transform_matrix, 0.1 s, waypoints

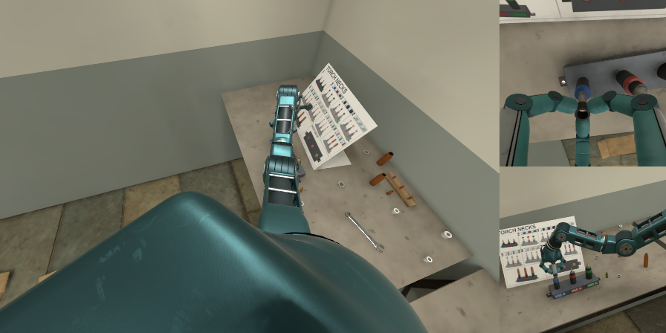R 559 387 114, 1 0 -100, -88 -47 -1, 15, tips 0 -16 136, 13 8 136, -13 8 136. Base. Camera 74 52 709, 34 40 -85, 76 -65 0
matrix: 0.468 -0.884 0.008 0.559 -0.884 -0.468 -0.002 0.387 0.005 -0.006 -1.000 0.114; gripper: 0.015; thumb: 0.000 -0.016 0.136; index: 0.013 0.008 0.136; middle: -0.013 0.008 0.136
base: 0.000 0.000 0.000

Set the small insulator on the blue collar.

matrix: 0.464 -0.886 0.004 0.559 -0.886 -0.464 -0.005 0.387 0.007 -0.001 -1.000 0.082; gripper: 0.012; thumb: 0.000 -0.015 0.135; index: 0.013 0.007 0.136; middle: -0.012 0.007 0.136
